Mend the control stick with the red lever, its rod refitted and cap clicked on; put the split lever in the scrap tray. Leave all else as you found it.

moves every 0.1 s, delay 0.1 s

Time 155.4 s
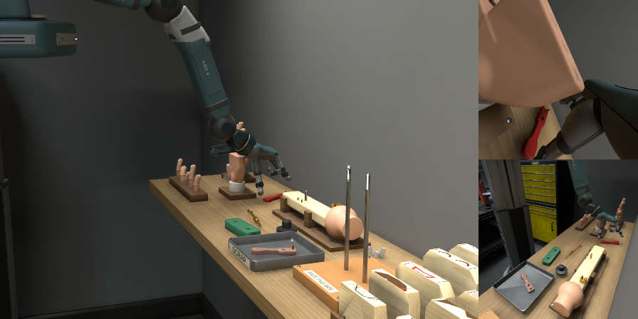C511 R524604697533594489571483569070t515488623i515604624m507544574e452480663

R503511502494499511500
R502512501496499508500
R501511501
R500510500
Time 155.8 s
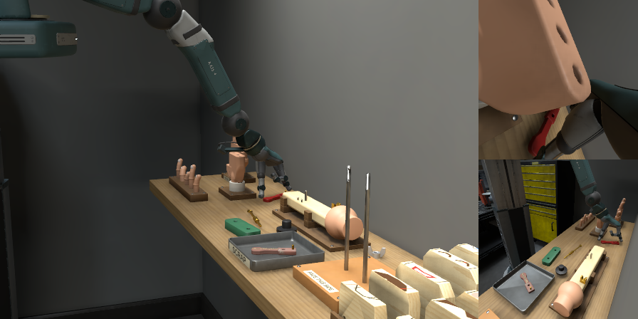C511 R524609697520596481571500570070t515488623i515604624m507544574e451484663

R499507500500500500500
R500504500
hold
hold
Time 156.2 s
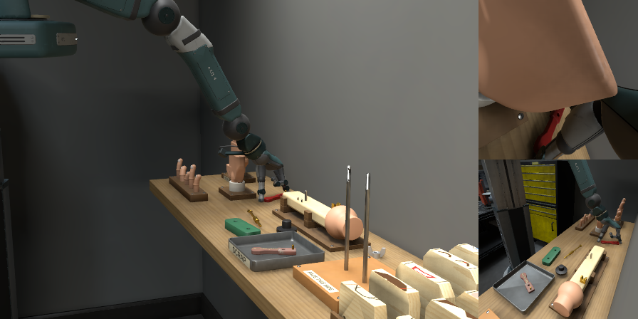C511 R524612697519596481571500570070t515488623i515604624m507544574e450488663

hold
Rt500506501i500494501
Ri500494501
hold
Rt500505502i500501500
